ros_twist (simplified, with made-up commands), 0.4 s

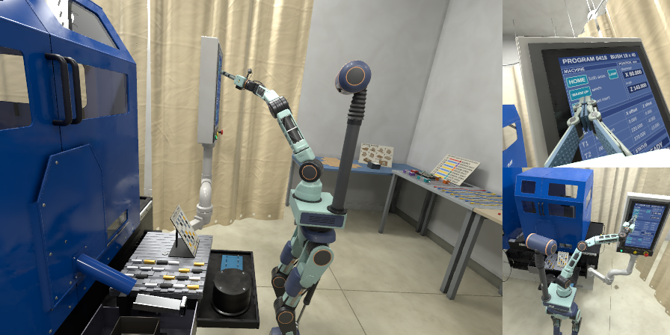R 570 -539 1667, 88 -35 32, -36 -93 -1, 0. Base. Camera 353 1196 1514, -2 -96 -26, -100 -1 9

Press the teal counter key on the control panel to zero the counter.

twist: {linear: {x: -0.167, y: 0.043, z: -0.059}, angular: {x: 0.01, y: 0.01, z: -0.01}}
gripper: {position: 0.040}
cmd_vel: {linear: {x: 0.000, y: 0.000}, angular: {z: 0.000}}
